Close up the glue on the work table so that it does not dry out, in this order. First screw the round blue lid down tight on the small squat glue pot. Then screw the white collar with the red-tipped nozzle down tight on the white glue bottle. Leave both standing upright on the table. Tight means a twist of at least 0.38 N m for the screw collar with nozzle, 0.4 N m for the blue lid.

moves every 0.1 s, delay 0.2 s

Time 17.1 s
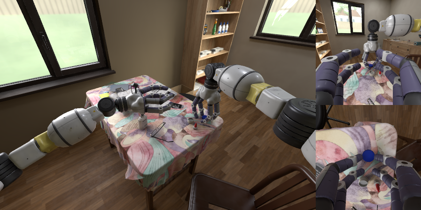C535 R578656442497600499554500416039t529469735i529533734m471526733r471473733e609568329 L513606429594500533533500406055t529541735i529459735m471459735r471541735e348626322

R514500482498496502500i500498500m500503501
R514500483498497502500t500501500i500498500m500503501r500497501
R513500484499497501500i500498500
R512500485499497501500m500502500
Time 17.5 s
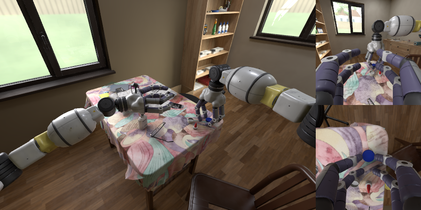C535 R583656435498600499558500419039t529468734i529533734m471528734r471471734e625568325 L513606429594500533533500406055t529541735i529459735m471459735r471541735e348626322

R510501487498498501500i500499500r500499500
R508501490498498501500
R505500494r500499500
R503501497
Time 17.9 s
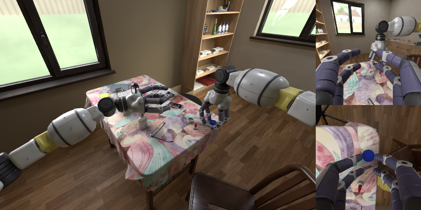C535 R589656428498600499561501421040t529468735i529533735m471530734r471470734e637568320 L513606429594500533533500406055t529541735i529459735m471459735r471541735e348626322

Rt500501500i500499500
Rt500501500i500499500
R500500500t500498500i500501500m500502500r500499500
Rt500496500i500504500m500504500r500496500
